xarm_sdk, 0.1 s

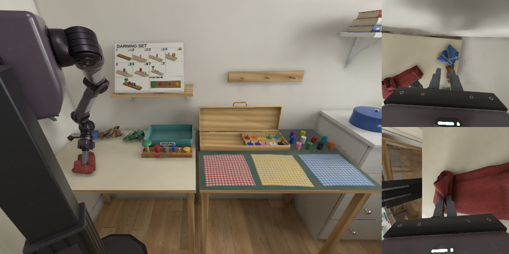R 334 -67 838, -60 27 -75, 74 -16 -65, 6. L 547 24 1059, 43 -26 -87, 75 -44 50, 22. Base. Camera -652 -230 1482, 77 -42 -48, -48 -87 -2
right.set_servo_cartesian([333.8, -66.8, 838.1, -139.3, -6.2, 72.8])
right.set_gripper_position(47)
left.set_servo_cartesian([546.5, 23.7, 1059.0, 150.0, 0.2, 59.4])
left.set_gripper_position(168)
base.move(0.0, 0.0, 0.0)

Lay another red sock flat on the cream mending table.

right.set_servo_cartesian([329.8, -64.2, 849.9, -144.6, -6.2, 68.4])
right.set_gripper_position(32)
left.set_servo_cartesian([546.4, 22.6, 1059.3, 150.0, 0.1, 59.4])
